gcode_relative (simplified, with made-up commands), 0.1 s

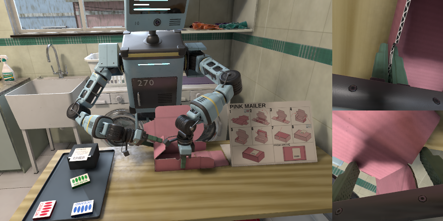R 401 -7 866, -5 92 -38, -66 -32 -68, 91. L 511 110 809, 2 -5 -100, -100 0 -2, 2. Base. Camera 1301 -11 1440, -91 6 -40, 7 100 -2

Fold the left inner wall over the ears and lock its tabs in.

T1 G91 G1 X0.5 Y1.7 Z-5.0 A-4.8 B3.0 C0.5 S76.3
T2 G91 G1 X0.0 Y0.0 Z0.0 A0.0 B0.0 C0.0 S0.0
